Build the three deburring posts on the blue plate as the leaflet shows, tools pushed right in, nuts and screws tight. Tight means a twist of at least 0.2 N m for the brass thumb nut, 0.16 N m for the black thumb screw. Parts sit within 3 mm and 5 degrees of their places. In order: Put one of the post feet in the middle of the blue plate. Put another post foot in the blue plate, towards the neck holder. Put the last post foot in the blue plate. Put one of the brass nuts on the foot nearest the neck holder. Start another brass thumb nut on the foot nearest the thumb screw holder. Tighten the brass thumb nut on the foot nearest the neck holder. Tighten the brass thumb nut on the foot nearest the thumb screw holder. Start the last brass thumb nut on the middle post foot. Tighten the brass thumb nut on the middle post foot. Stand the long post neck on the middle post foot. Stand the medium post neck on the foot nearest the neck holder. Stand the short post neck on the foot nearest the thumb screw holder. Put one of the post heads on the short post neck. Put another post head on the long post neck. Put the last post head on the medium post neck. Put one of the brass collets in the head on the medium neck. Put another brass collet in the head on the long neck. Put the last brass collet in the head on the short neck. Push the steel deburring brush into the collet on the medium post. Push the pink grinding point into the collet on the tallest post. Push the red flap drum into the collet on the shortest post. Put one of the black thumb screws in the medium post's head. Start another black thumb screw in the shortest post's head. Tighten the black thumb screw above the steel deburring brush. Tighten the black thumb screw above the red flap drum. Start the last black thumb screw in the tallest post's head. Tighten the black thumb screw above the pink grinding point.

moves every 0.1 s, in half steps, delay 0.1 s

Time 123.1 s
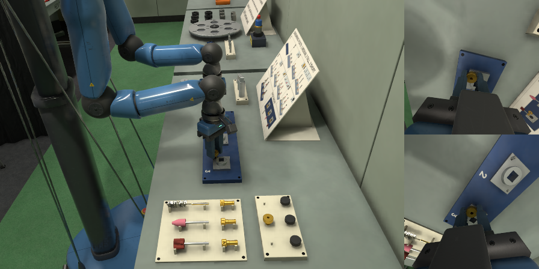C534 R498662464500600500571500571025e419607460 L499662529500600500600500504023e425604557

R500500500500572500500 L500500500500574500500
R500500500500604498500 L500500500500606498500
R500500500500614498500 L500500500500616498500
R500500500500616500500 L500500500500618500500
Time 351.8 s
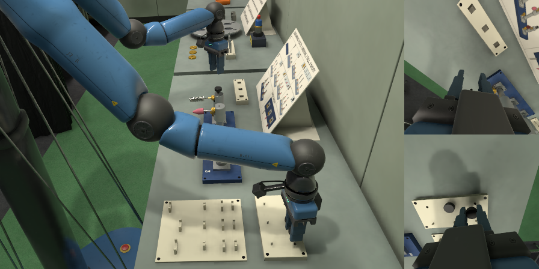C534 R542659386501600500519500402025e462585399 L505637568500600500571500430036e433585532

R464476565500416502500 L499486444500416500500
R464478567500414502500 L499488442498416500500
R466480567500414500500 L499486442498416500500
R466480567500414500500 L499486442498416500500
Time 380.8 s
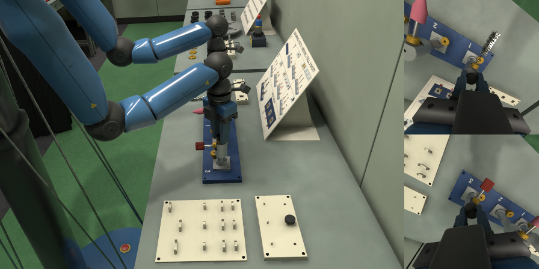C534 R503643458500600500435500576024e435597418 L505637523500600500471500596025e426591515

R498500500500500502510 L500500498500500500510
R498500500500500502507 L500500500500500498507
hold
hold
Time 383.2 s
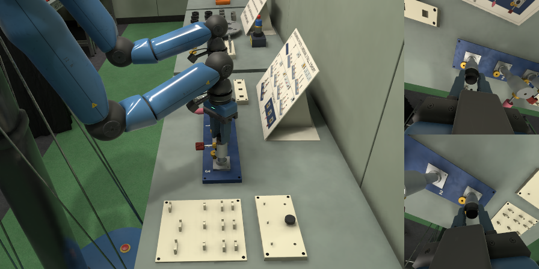C534 R503643458500600500580500440031e435597418 L505637523500600500529500404032e426591514

R500498500500384500500 L498498500500390500500
R500498500500384500500 L500500500500392502500
R500500500500384500500 L500500500500392500500
R500500500500384500500 L500500500500392500500
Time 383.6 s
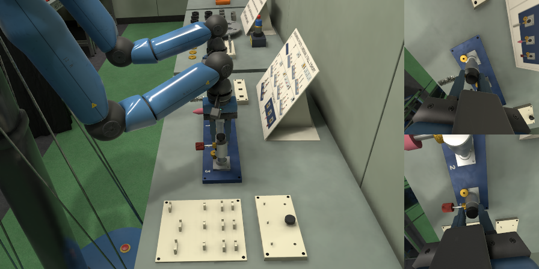C534 R503643458500600500597500524031e435597418 L504637523500600500590500457032e426591515

R500500500500384500500 L500500500500392500500
R500498500500384500500 L500498500500392500500
R500498500500392500500 L500500500500398500500
R498500500502434500500 L500500500500436500500
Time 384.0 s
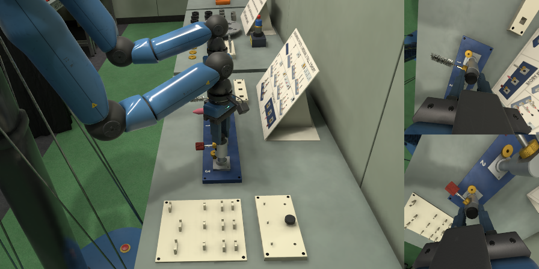C534 R503643458500600500544500590031e435597419 L504637523500600500593500536032e426591515

R498500500502478500500
hold
hold
R500500500500500500469 L498500500500500500469
hold
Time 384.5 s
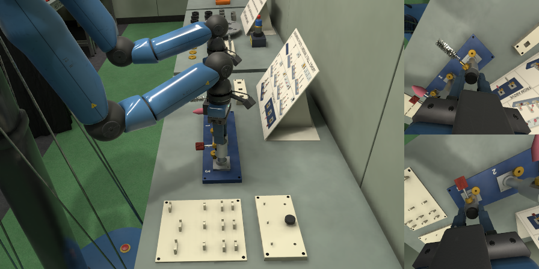C534 R503643458500600500526500597031e435597418 L504637523500600500585500553032e426591515

hold
hold
hold
hold
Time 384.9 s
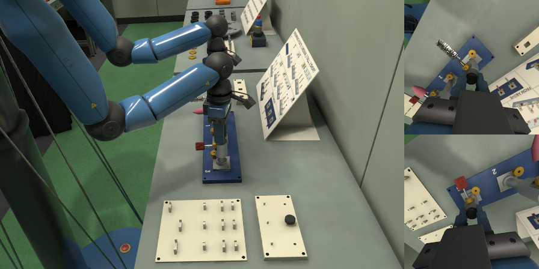C534 R503643458500600500526500597025e435597418 L504637523500600500585500553024e426591515

R500498500500508500500 L500498500500508500500
R500498500500548500500 L500498500500550500500
R500500500500592500500 L500498500500594500500
R500500500498612500500 L500498500500614500500
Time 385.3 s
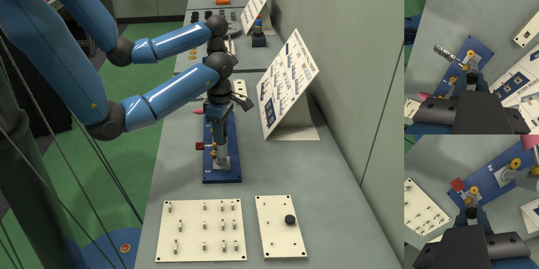C534 R503643458500600501558500581025e435597418 L504637523500600500598500519024e426591515

R500498498498614500500 L500498498500618500500
R500498498500614500500 L500498498500618500500
R500500498500614500500 L500498500500616500500
R498500498498614500500 L500498500500618500500
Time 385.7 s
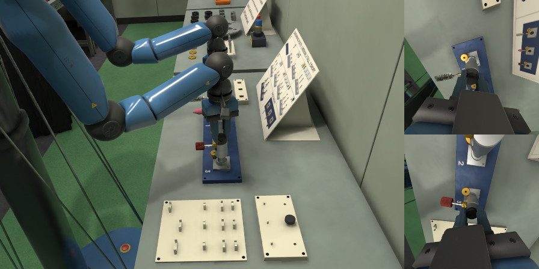C534 R503643458500600501600500508025e435597418 L505637523500600500576500435024e426591514

R498500498498614500500 L500498500500618500500
R498500498500616500500 L500498500500618500500
R498500498500616502500 L498498500500618500500
R498500498500614502500 L498498500500618500500
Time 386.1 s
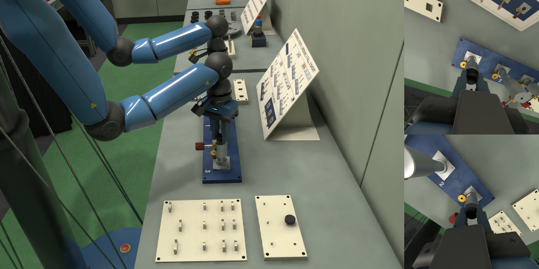C534 R503643458500600500570500428025e435597418 L505637523500600500496500400024e426591515

R498500500500614502500 L500498498500616500500
R498500500500614502500 L500498498500616500500
R498500500500614502500 L498498500500618500500
R498500500500616500500 L498498500500618500500
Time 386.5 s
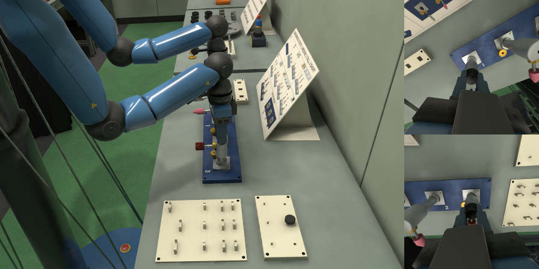C534 R503643458500600500490500400025e435597418 L505637523500600500420500440024e426591514

R498498500500614500500 L500498500500618500500
R498498500500614502500 L500498500500618500500
R500500500500614502500 L498498500500612500500
R500500500500614500500 L498498500500582500500
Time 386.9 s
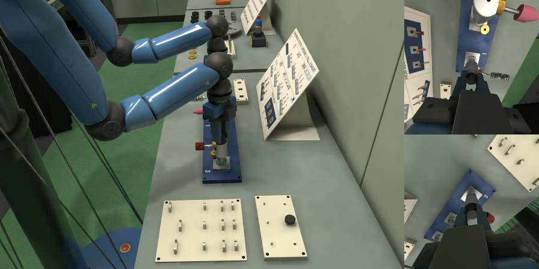C534 R503643458500600500417500444025e435597418 L505637523500600500403500524024e426591515

R498500498500610500500 L500498500500552500500
R498498498500582500500 L500498500500540500500
R498498500500552500500 L500498500500538500500
R498498500500540500500 L498498500500538500500
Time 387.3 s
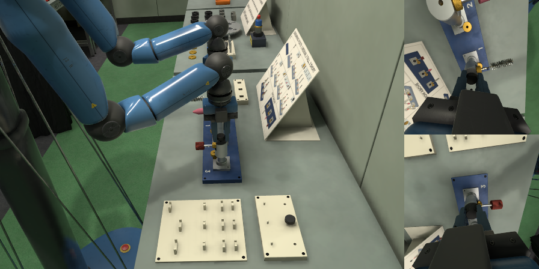C534 R503643458500600500400500502025e435597418 L505637523500600500416500555024e426591515

R498498500500538500500 L498498500500538498500
R500498500500538500500 L498498498500538498500
R500498500500538500500 L498498498500536500500
R500500500500538500500 L500500500500524500500
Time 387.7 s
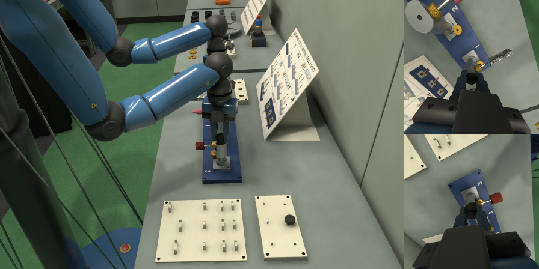C534 R503643458500600500406500533024e435597418 L504637523500600500435500576025e426591515

R500500500500536500500
R500498500500522500500
hold
hold
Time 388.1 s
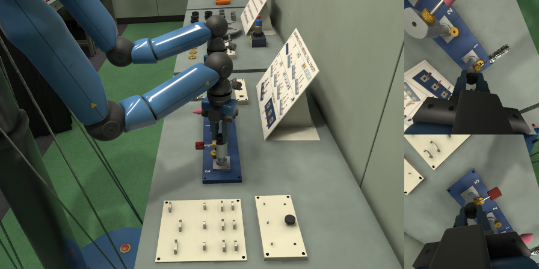C534 R503643458500600500410500544024e435597418 L504637523500600500437500577024e426591515

R498498500500494500500 L500498500500494500500
R498498500500486500500 L500498500500486500500
R500500500500488500500
L498500500500496500500
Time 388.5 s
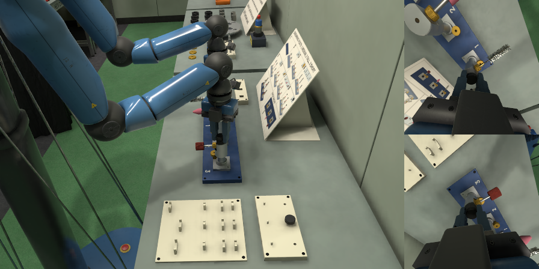C534 R503643458500600500408500538024e435597418 L505637523500600500432500573024e426591515

hold
hold
L500498500500516500500
L500498500500532500500
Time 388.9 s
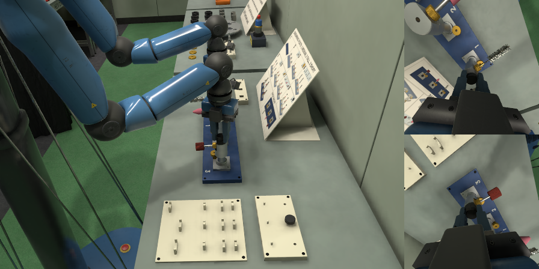C534 R503643458500600500407500538024e435597418 L504637523500600500435500576024e426591515

L500500500500536500500
L500500498500536500500
L500500498500524500500
hold
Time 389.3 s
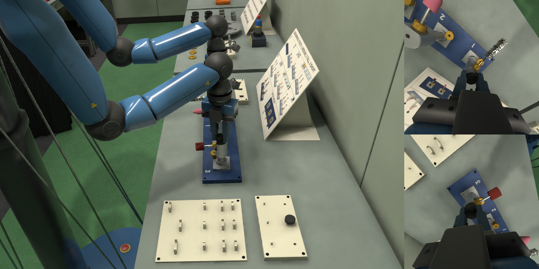C534 R503643458500600500407500538024e435597418 L504637523500600500453500589025e426591515

hold
L500498500500494500500
L500498500500486500500
L500500500500490500500
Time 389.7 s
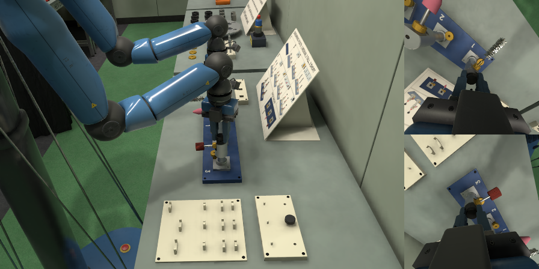C534 R503643458500600500407500538024e435597418 L504637523500600500449500586024e426591514

hold
hold
R498498498500500500520 L500498500500500500512
hold
R500500500
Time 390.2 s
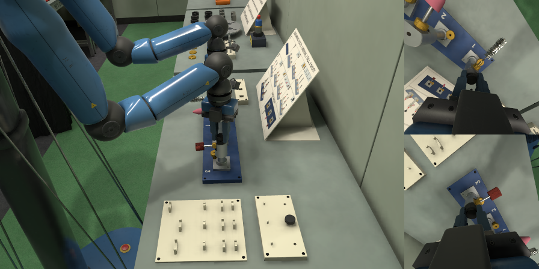C534 R503643458500600500407500538024e435597418 L505637523500600500448500586024e426591515

hold
hold
L498500500
R497498492 L507500505
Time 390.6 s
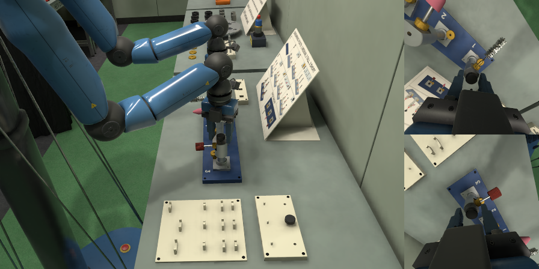C534 R503643458500600500407500538044e435597418 L505637523500600500448500586036e426591515

R491498479 L520500514
R488498465500498500500 L528498517500498500500
R489500457500494500500 L528496517500496500500
R504504447500480500500 L524498515500486500500
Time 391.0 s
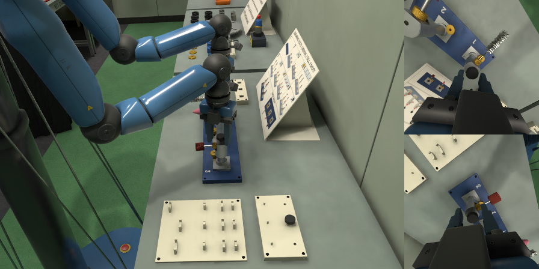C534 R501643451500600500407500536044e431598415 L510637527500600500447500585036e431589516

R527510438500456500500 L516498512500472500500
R548516430500436500500 L510500513500456500500
R562520426498424500500 L508502515500442500500
R567524423498416500500 L508502515500436500500
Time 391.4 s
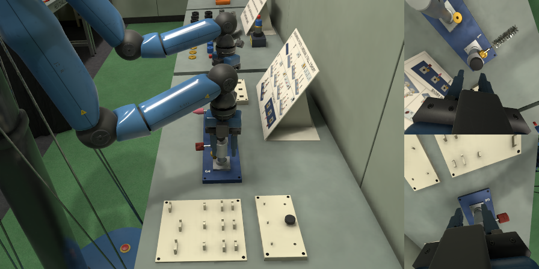C534 R508645438500600501400500500044e435597412 L512637529500600500427500568036e434587518

R569522423500414500500 L508502513500434500500
R569522423500416498500 L508500513502432500500
R567522423500416498500 L506500513502432500500
R567522423498414498500 L503502512500432500500
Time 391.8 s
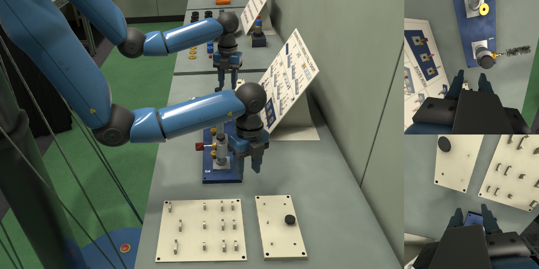C534 R523651421500600501420500440044e446594409 L514637532500600500403500523036e436586519

R569520423498414498500 L503502512500432500500
R566522426500418500500 L506502513500432500500
R562524430500422500500 L506502513500432500500
R552524443500436498500 L505502511500434500500
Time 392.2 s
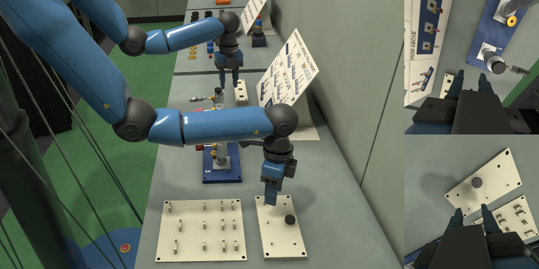C534 R538656405499600501471500404044e461587404 L515638535500600500404500472036e437585520

R534524464500460498500 L503500512500434500500
R516522482498480498500 L501500512500432500500
R505514493498492498500 L501502512500432500500
R500506500 L504502514500432500500
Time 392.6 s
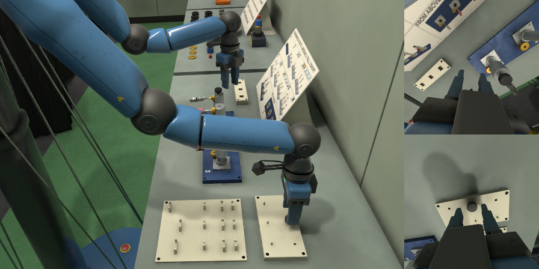C534 R544661397500600500498500400044e467582402 L516638538500600500431500428036e438584521

R498504502 L504502514500432500500
L503502512500432500500
L503500512500432500500
L503500512500434500500
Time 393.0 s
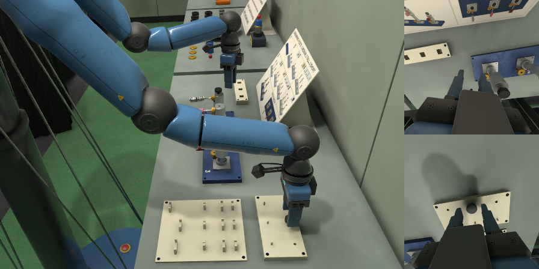C534 R544662398500600500498500400044e467582402 L517639540500600500476500403036e439583523

L503502510500438500500
L501502508500450500500
L501500508500464500500
R500500500 L500500504500478500500
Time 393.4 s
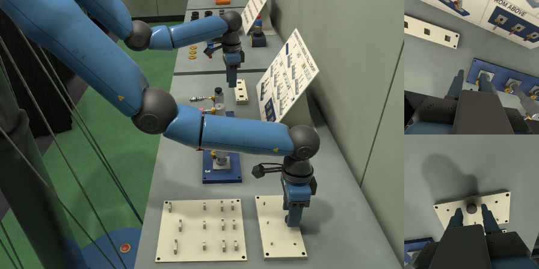C534 R544662398500600500498500400044e467582402 L518639543500600500518500402036e440582524

hold
hold
hold
R500508500
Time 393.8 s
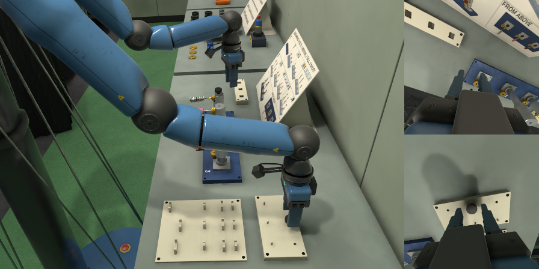C534 R544662398500600500498500400044e467582402 L518639543500600500524500403036e440582524

R500516500
R498520500
R500518500
R500512500
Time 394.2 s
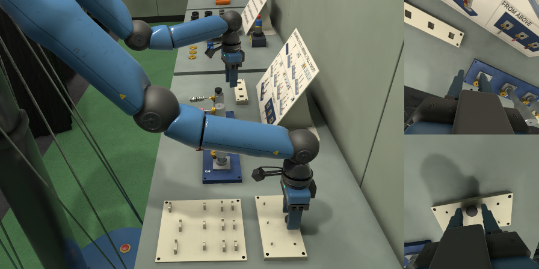C534 R544666398500600500498500400044e469581402 L518639543500600500524500403036e440582524

hold
hold
hold
R498498500500500500460
R498498500500500500460
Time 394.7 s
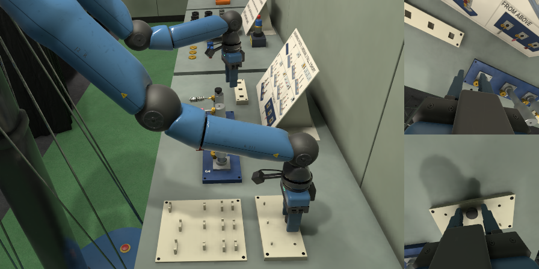C534 R544667398500600500498500400044e469581402 L518639543500600500524500403036e440582524

R500500500500500500460
hold
R500500500500500500468
hold
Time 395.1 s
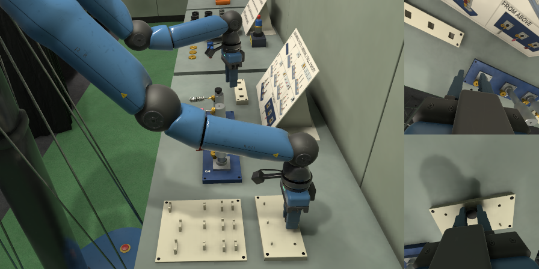C534 R544667398500600500498500400025e469581402 L518639543500600500524500403036e440582524

R498492500
R498478500
R495464511500488500500
R487458530500466500500
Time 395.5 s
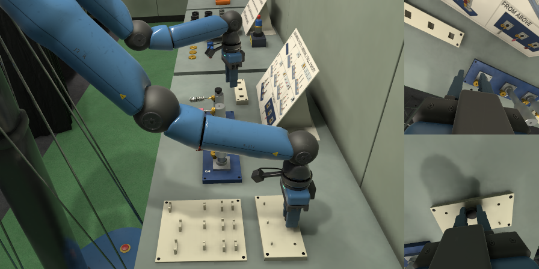C534 R544664398500600500499500400025e467583403 L518639543500600500524500403036e440582524

R476460551500442500500
R470462568500422500500
R465466577500412502500
R463468581500410502500
